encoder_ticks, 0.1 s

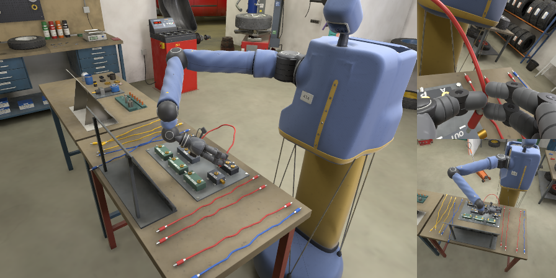R joints 91 55 -105 111 -57 59 89, 525 -152 124, -65 65 -40, 55 76 34, 0, tips 0 -11 158, 15 8 160, -15 6 158. Torso joints 689. Base. Camera 1208 610 830, -52 -68 -51, -80 60 1
3080,2670,849,3313,1401,2721,3060,0,0,-11,158,15,8,160,-15,6,158,689,0,0,2048

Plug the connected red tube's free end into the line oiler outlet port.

3073,2667,840,3307,1404,2708,3049,0,0,7,145,15,-10,150,-15,-5,150,691,0,0,2048
